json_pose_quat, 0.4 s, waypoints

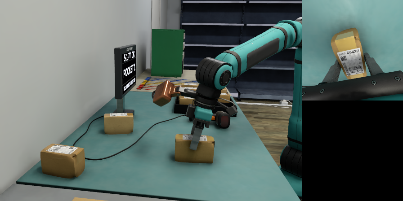R 392 590 882, 19 8 -98, -37 93 0, 60. Camera 143 1335 1219, 46 -85 -26, -88 -48 2
{"arm": {"position": [0.392, 0.590, 0.882], "rotation": [0.102, -0.187, 0.977, 0.021], "gripper": 0.060}}

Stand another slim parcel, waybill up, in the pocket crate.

{"arm": {"position": [0.393, 0.590, 0.882], "gripper": 0.051}}
